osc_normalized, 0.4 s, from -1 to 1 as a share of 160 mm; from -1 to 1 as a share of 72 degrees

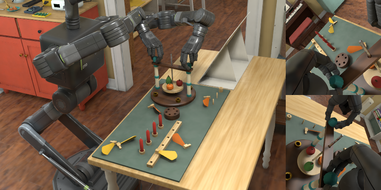R 366 169 198, 0 0 -100, 91 -42 0, 22, tips 15 25 124, 24 62 125, 6 62 126, -10 42 56, -22 42 51. L 541 154 198, 0 0 -100, 26 97 0, 21, tips 14 -29 124, 25 -66 125, 6 -65 125, -10 -42 56, -22 -42 51. Base. Camera 1084 -1247 955, -42 74 -52, 89 45 -8

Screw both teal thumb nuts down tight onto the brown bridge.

[-0.002, 0.010, -0.001, -0.001, 0.001, 0.201, 0.35, 0.002, -0.036, 0.001, -0.004, 0.040, 0.000, 0.000, 0.043, 0.007, 0.000, 0.000, 0.000, -0.001, -0.006, -0.001, -0.007, -0.004, -0.004, -0.002, 0.001, 0.199, 0.36, 0.000, 0.036, 0.000, 0.002, -0.032, 0.001, 0.000, -0.032, 0.002, 0.000, 0.000, 0.000, -0.003, 0.000, 0.007, 0.000, 0.000, 0.000]
